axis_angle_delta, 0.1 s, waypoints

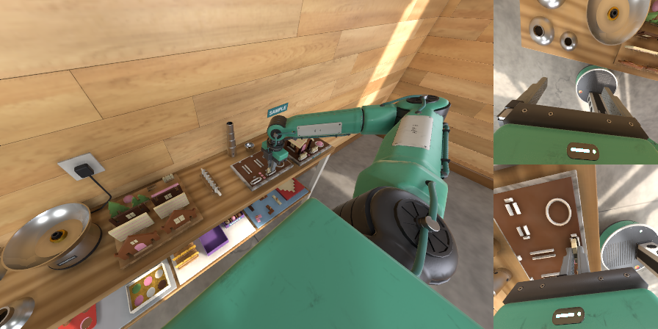R 444 -463 57, 1 0 -100, -100 6 -1, 8. L 449 373 315, 0 0 -100, 0 -100 0, 110. Base. Camera 116 -51 600, 54 -44 -71, -63 -78 0

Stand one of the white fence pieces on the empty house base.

right position: 0.0 0.0 -1.0; rotation: -0.12 -0.80 -0.59 0.4; gripper: 0.7
left position: 0.0 0.1 0.0; rotation: 0.52 -0.85 0.11 0.2
base: 0.0 0.0 0.0
